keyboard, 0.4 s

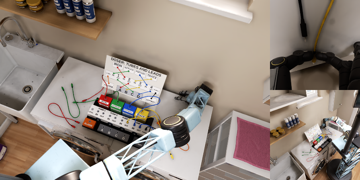R 483 1394 644, -2 99 14, -76 -10 64, 4, tips 0 -16 158, 30 109 169, 0 11 160, -30 108 169. Base. Camera 1401, 4 88 48, 100 -5 0

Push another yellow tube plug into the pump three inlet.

> r15 x4 index 0 -7 4 ring 0 -7 5
